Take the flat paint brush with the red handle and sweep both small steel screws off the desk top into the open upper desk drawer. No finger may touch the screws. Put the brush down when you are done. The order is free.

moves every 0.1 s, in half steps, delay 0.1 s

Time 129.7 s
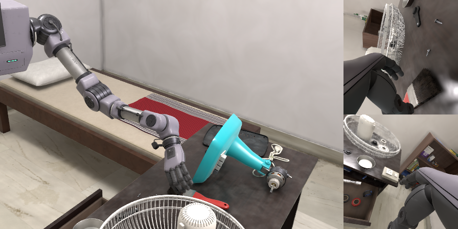C526 R368657478501600500566500425096t515488623i526605624m505606625r484606622l460602603e302671508 L517704522555580478528507596062t515492624i524415626m505415625r486414622l464414610e431657596

L510526503
L512522497
L512520497
L508518499
L504514500
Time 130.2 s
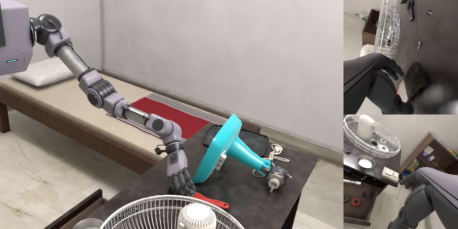C526 R368657478501600500566500425096t515488623i526605624m505606625r484606622l460602603e302671508 L520711523555580477528509596063t515492624i524415626m505415625r486414622l464414610e434653595

L502508500
hold
Lt501500500
hold
Lt501498500i500501500m500501500r500501500
Lt501495500i500504500m500505500r500505500l501504500
Lt501491500i499508500m500508500r501508500l501507500
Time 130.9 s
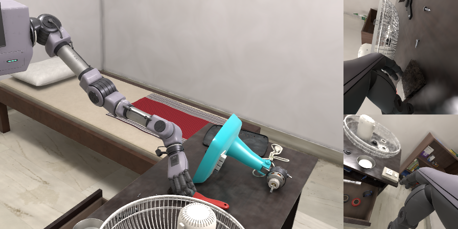C526 R368657478501600500566500425096t515488623i526605624m505606625r484606622l460602603e302671508 L520712523555580477528508596062t514492624i524415626m505415625r486415622l464414610e435650593

Lt501488500i499510500m500511500r501510500l502509500
Lt501488500i499511500m500511500r501511500l502510499
Lt501495500i500505500m500505500r500505500l502508500
Li500502499m500501499r500504500l501503500
Lt502482497i499508498m500504498r500501500l500501500
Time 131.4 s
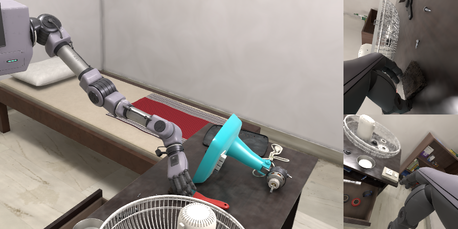C526 R368657478501600500566500425096t515488623i526605624m505606625r484606622l460602603e302671508 L520712522555580477528509596046t514485625i523424626m505425626r487428622l467428609e435650593

Lt503470493i499515497m500507498
Lt503467491i499517496m500510497
Lt504467491i498519496m500513497r500501500l500501500
L498494500t504468491i498520496r500502500l500502500
L494486501
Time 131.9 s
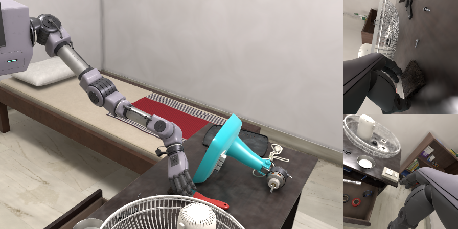C526 R368657478501600500566500425096t515488623i526605624m505606625r484606622l460602603e302671508 L520712523555580477528509596044t514482624i523423625m505423626r487429622l467428609e435650594

L474480501500494500500
L450478502500488500500
L442482501500488500500
L466488500
L494494499498498500500t504470492
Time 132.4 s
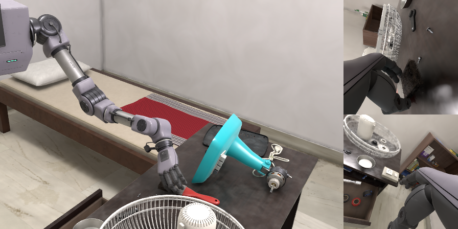C526 R367657478500600500566500425096t515488623i526605624m505606625r484606622l460602603e302671508 L511707523556581480522508597044t514482624i523423626m505423626r487431622l467430609e425664600

hold
hold
hold
L466496504500492500500
L436490507500486500500
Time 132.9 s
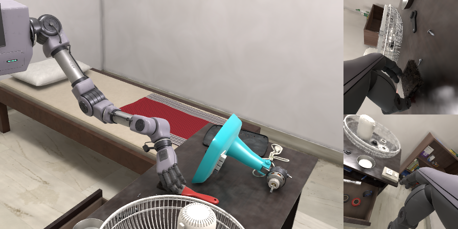C526 R368657478500600500566500425096t515488623i526605624m505606625r484606622l460602603e302671508 L510707523556581481520509597044t514482624i523423626m505423626r487431622l467430609e424665600

L417496511500482500500t505471492i498519496
L417500515500482500500
L428500520500482500500
L434498524500480500500
L440500525500478500500
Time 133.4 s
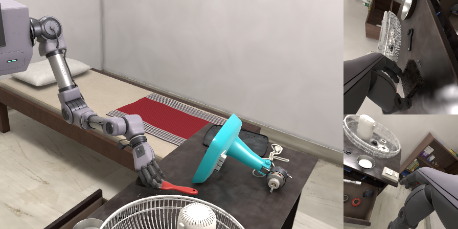C526 R368657478500600500566500425096t515488623i526605624m505606625r484606622l460602603e302671508 L491705527558581489506509599044t515482624i523423626m505423626r487431622l467430609e404678606

L446502524502476500500
L460500521502474500500
L474500521500472498500
L491500523500470498500t502471492
L501500528500468500500
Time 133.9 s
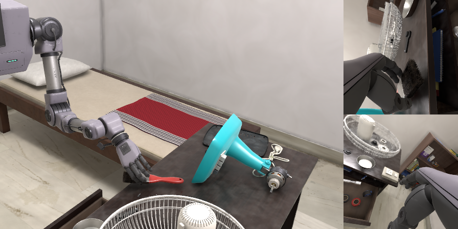C526 R368657478500600500566500425096t515488623i526605624m505606625r484606622l460602603e302671508 L478706535559580505479509597044t515482624i523423626m505423626r487431622l467430609e387683606

L511502525500470500500
L521506522502470500500
L529514521502470500500
L530518519500474500500
L519522512500484500500
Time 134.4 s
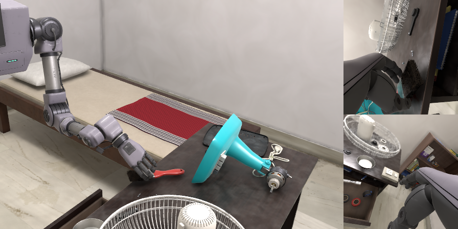C526 R368657478501600500566500425096t515488623i526605624m505606625r484606622l460602603e302671508 L482708542555581522453509588044t514482624i523423626m505423626r487431622l467430609e385683605

L507520505
L500516500
L500512500
hold
L500502500500500500500
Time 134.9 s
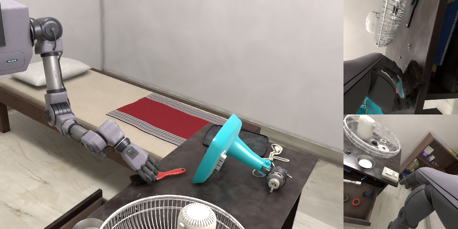C526 R368657478501600500566500425096t515488623i526605624m505606625r484606622l460602603e302671508 L484712543554581524449509585044t514482624i523423626m505423626r487431622l467430609e387683605

hold
Lt504472493m500513496
Lt503478496i499514498m500510497
Lt501493499i500505499m500503499
Lt499500500i500499500m500499500
Lt499500500r500499500l500499500
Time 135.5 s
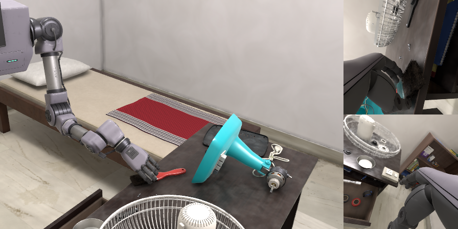C526 R368657478501600500566500425096t515488623i526605624m505606625r484606622l460602603e302671508 L484712543554580524449509585045t514483624i523422626m505423626r487431622l467430609e387683605

Lt500501500i500499500m500498500r500498500l500498500
hold
Lt501502499i500497500m500496500r500496500l499496500
Lt501506500i501494500m500495500r499493500l498493500
Lm500497500r499490500l498491500
Lt501503501
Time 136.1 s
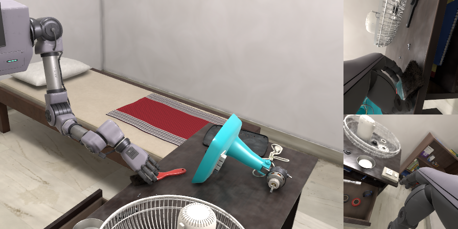C526 R368657478501600500566500425096t515488623i526605624m505606625r484606622l460602603e302671508 L484712543554581524449509585050t514485624i524420626m505420626r487427622l466427609e387683605

L500498502i500501500m500501500l499496500
L502488502t502500500i500503500
L506476503500500502500t501499500i500504500
L515470506495504513500
L523472509493508523500
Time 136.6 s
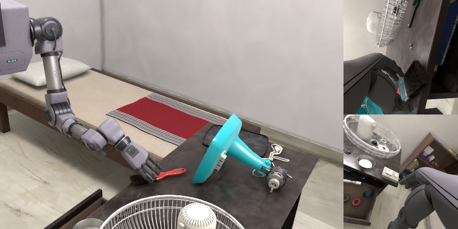C526 R368657478500600500566500425096t515488623i526605624m505606625r484606622l460602603e302671508 L485710544554581524449508585056t515489625i524418626m505418626r486418622l465418609e388682605

L531480511491512529500
L534484512489512529500
L538488514489512529500
L540494516489512531500
L542500517491512531500
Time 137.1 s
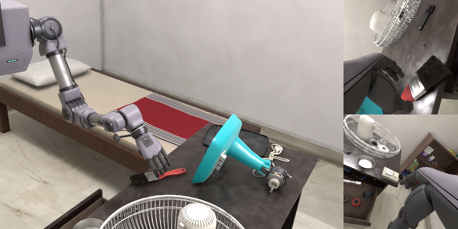C526 R368657478501600500566500425096t515488623i526605624m505606625r484606622l460602603e302671508 L492705546534593512456504590054t515488625i524419626m505418626r486418622l465418609e406679611

L542502517491512531500
L540506514489512529500
L538510512489512531500
L531516511489510531500
L525518509489510527500
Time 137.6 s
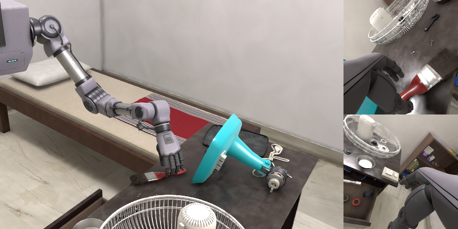C526 R368657478501600500566500425096t515488623i526605624m505606625r484606622l460602603e302671508 L502706550506600502466500594054t515488625i524419626m505418626r486418622l465418609e426669616

L513522505494506517500
L502522502
L496522498
L498514500
L502506500
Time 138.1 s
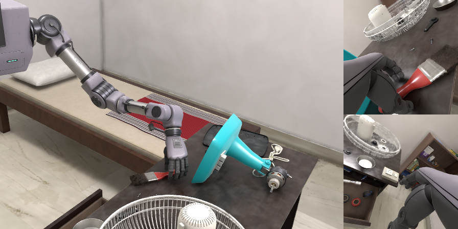C526 R368657478500600500566500425096t515488623i526605624m505606625r484606622l460602603e302671508 L505712551493600497470500596054t515488625i524419626m505418626r486418622l465418609e433663615

L500506502500500500500
hold
L498504502m500499500
Lt500499500i500502500m500501500r500502500l500501500
Lt500495500i500505500m500505500r500505500l501505500
hold
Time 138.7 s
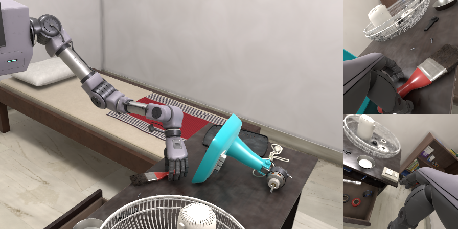C526 R368657478501600500566500425096t515488623i526605624m505606625r484606622l460602603e302671508 L505712551493600497471501596053t515488625i524419626m505419625r486419622l465418609e433663615

Li500505500r500505500l501504500
Lt500496500i499505500m500505501r500505500l501505500
Lt500496500i499506500r500505500
Lt500495500i499506500m500505500r500505500l501504500
Lt500495500i499506500m500506500r500505500l501505500
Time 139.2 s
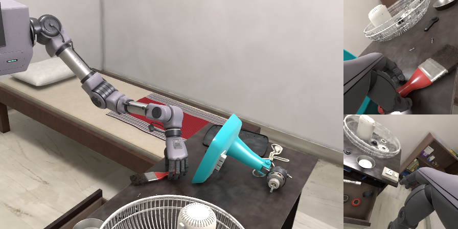C526 R368657478501600500566500425096t515488623i526605624m505606625r484606622l460602603e302671508 L505712551493600497470501596041t515482625i523427626m505425626r487427622l466426609e433663615

Lt500495500i499506500m500506500r500505500
Lt500495500i499506500m500505500r500506500l501505500
Lt500495500i499506500m500506500r500506500l501505500
Lt500494500i499506500m500505500r500506500l501505500
Lt500494500i499506500m500505500r501506500l501505500
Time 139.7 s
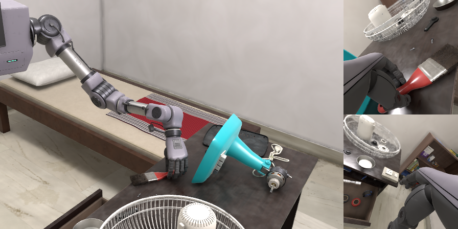C526 R368657478501600500566500425096t515488623i526605624m505606625r484606622l460602603e302671508 L505712551493600497470501596025t515475625i522438626m505433625r488436622l468434609e433663615

Lt500499499i500502499m500505500r501506500l501505500
Lm500505500r500501500l501505500
Lm500505500r500500499l501505500
Lm500505500l501506500
Lm500505500l501506500
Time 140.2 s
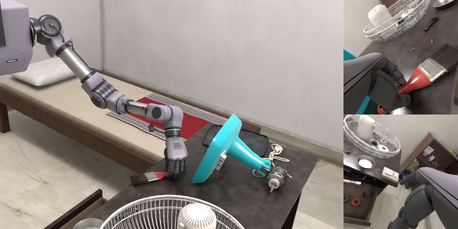C526 R368657478501600500566500425096t515488623i526605624m505606625r484606622l460602603e302671508 L505712551493600497470501596021t515475624i522439625m505439625r488439622l469440609e433663615

Lt500487498i500505499m500502499r500501500l500501500
Lt502474492i499511496m500504497r500502499
Lt503466487i499516494m500507496r500504499
Lm500509496
Li499518493m500511496l500501500
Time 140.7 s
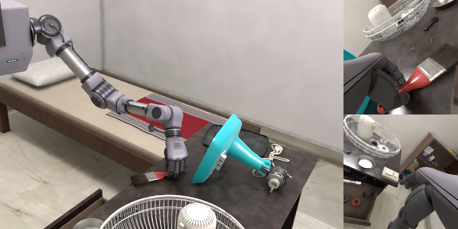C526 R368657478501600500566500425096t515488623i526605624m505606625r484606622l460602603e302671508 L505712551493600497470501596017t515472624i522440625m505439625r488439622l470443610e433663615

Lt503469488r500505498
L498502502
L498492502500504500500
L498478498502508498500
L498458480505510487500
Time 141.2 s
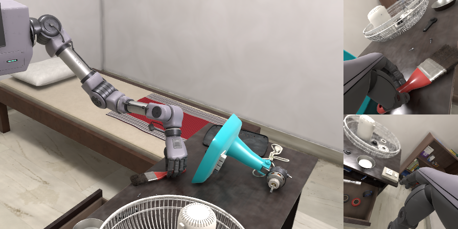C526 R368657478500600500566500425096t515488623i526605624m505606625r484606622l460602603e302671508 L505711551493600497472501596017t515472624i522440625m505440625r488440621l470444610e433663615

L496446462507512477500
L494440446509514473500
L497442440509514473500
L500464462506508483500
L500486486
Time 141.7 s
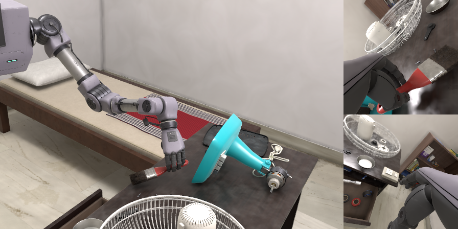C526 R368657478500600500566500425096t515488623i526605624m505606625r484606622l460602603e302671508 L505697540514599503484499599017t515472624i522440625m505440625r488440621l470444610e430662606

L500500502
hold
hold
hold
L504478479503506490500
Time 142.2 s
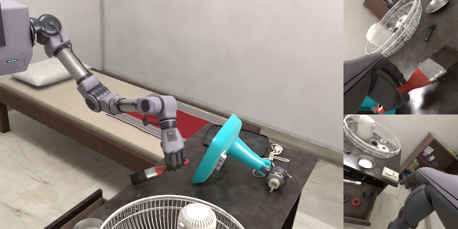C526 R368657478501600500566500425096t515488623i526605624m505606625r484606622l460602603e302671508 L505697539515599504484498599017t515472624i522440625m505440625r488440621l470444610e430662604

L507458459507514477500
L511448438507516473500
L516456432507516473500
L527462433507516473500
L537470439505516473500
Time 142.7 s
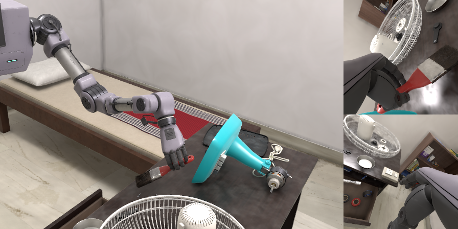C526 R368657478500600500566500425096t515488623i526605624m505606625r484606622l460602603e302671508 L509686526536593507496495600017t515472624i522440625m505440625r488440621l470444610e428657592

L549480452503516473500
L556490465503514473500
L558500481503514472500
L551510490501516474500
L529520493498518484500
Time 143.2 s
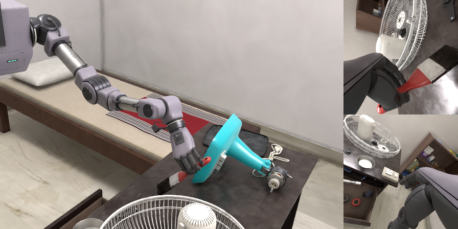C526 R368657478501600500566499425096t515488623i526605624m505606625r484606622l460602603e302671508 L524682516558581503508490599017t515472624i522440625m505440625r488440621l470444610e432643581

L511524489499520494500
L501520490500516498500
L499514494
hold
L500504500500502500500
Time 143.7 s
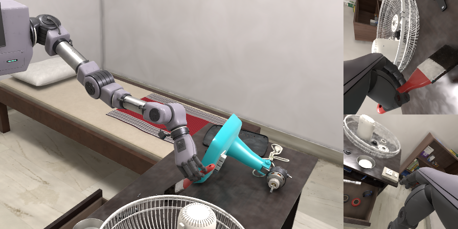C526 R368657478501600500566500425096t515488623i526605624m505606625r484606622l460602603e302671508 L526687513562578495520490597017t515472624i522440625m505440625r488440621l470444610e435637580

L500500500
hold
hold
L488502501
L476504503
